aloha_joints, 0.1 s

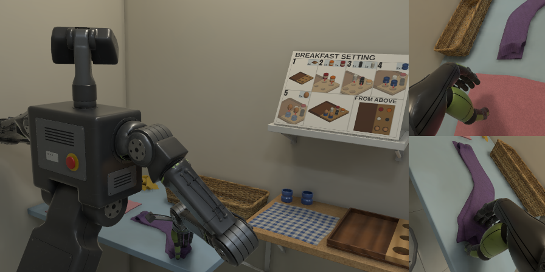R joints 3 53 -55 131 8 -50 36, 283 -126 17, 4 4 -100, 80 59 6, 50, tips 15 14 124, 21 79 125, 4 79 125, -12 80 122, -27 82 109. L joints 26 75 -47 104 89 -39 -28, 421 333 92, 1 -1 -100, -72 69 -1, 50, tips 15 -14 124, 21 -79 125, 4 -79 125, -13 -80 122, -27 -82 109. Torso joints 473. Base. Camera -708 -872 707, 81 53 -23, 55 -83 2
[0.460, 1.313, -0.827, 1.820, 1.552, -0.689, -0.489, 0.52, 0.015, -0.014, 0.124, 0.021, -0.079, 0.125, 0.004, -0.079, 0.125, -0.013, -0.080, 0.122, -0.027, -0.082, 0.109, 0.045, 0.927, -0.956, 2.278, 0.133, -0.875, 0.633, 0.53, 0.015, 0.014, 0.124, 0.021, 0.079, 0.125, 0.004, 0.079, 0.125, -0.012, 0.080, 0.122, -0.027, 0.082, 0.109, 0.473, 0.000, 0.000, 0.000]

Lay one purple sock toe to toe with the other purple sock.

[0.460, 1.312, -0.827, 1.819, 1.552, -0.690, -0.489, 0.52, 0.015, -0.014, 0.124, 0.021, -0.079, 0.125, 0.004, -0.080, 0.125, -0.013, -0.080, 0.122, -0.027, -0.082, 0.109, 0.041, 0.923, -0.958, 2.267, 0.127, -0.868, 0.633, 0.52, 0.015, 0.015, 0.124, 0.021, 0.079, 0.125, 0.004, 0.079, 0.126, -0.012, 0.080, 0.121, -0.027, 0.082, 0.109, 0.473, 0.000, 0.000, 0.000]
